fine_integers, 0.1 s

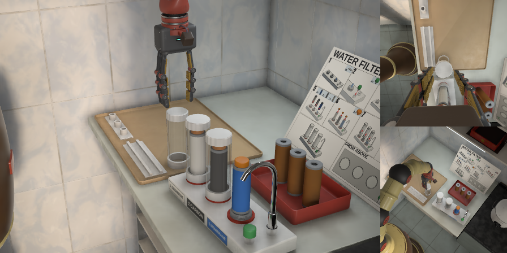R 592 208 1001, 0 0 -100, 99 17 0, 56. Base. Camera 329 -956 1471, 22 88 -42, 97 -25 -1
59188,20779,100141,20292,23970,-5,5573,0,0,0

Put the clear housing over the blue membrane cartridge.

59178,20891,99376,20296,23973,4,6974,5,3,0
